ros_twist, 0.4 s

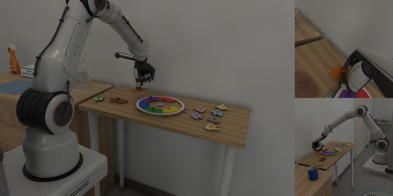R 748 145 57, 0 1 -100, 94 33 0, 0, tips 25 51 154, 26 80 157, 9 64 89, -14 61 79, -31 59 73. Base. Camera -297 -545 469, 80 49 -35, 53 -85 2

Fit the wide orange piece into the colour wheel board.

twist: {linear: {x: -0.003, y: -0.104, z: 0.000}, angular: {x: 0.00, y: 0.01, z: -0.77}}
gripper: {position: 0.000}
thumb: {thumb_x: 0.000, thumb_y: 0.000, thumb_z: 0.000}
index: {index_x: 0.000, index_y: 0.000, index_z: 0.000}
middle: {middle_x: 0.000, middle_y: 0.000, middle_z: 0.000}
ring: {ring_x: 0.000, ring_y: 0.000, ring_z: 0.000}
little: {little_x: 0.000, little_y: 0.000, little_z: 0.000}
cmd_vel: {linear: {x: 0.000, y: 0.000}, angular: {z: 0.000}}
